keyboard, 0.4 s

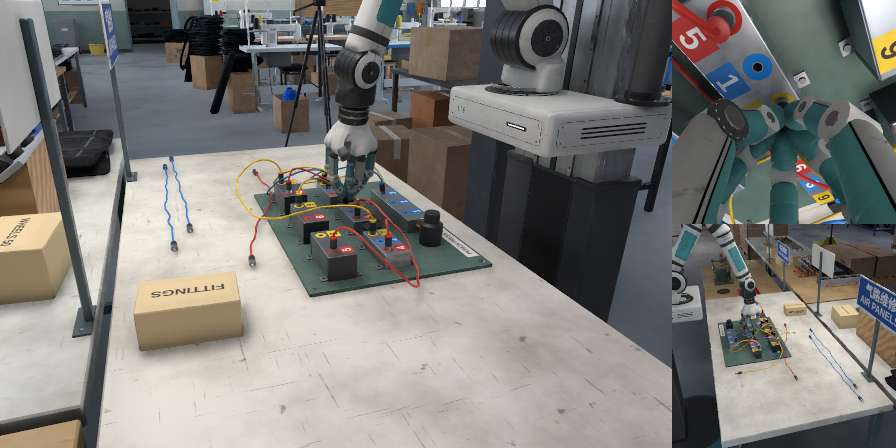R 22 360 1044, -7 99 12, -44 -14 89, 4, tips 0 -12 147, 12 -4 148, 6 8 146, -6 8 146, -12 -4 148. Base. Camera 437, 0 39 92, 100 0 0

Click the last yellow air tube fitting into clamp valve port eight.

> a2 r12 s1 x3 middle 0 1 0 ring 0 1 0
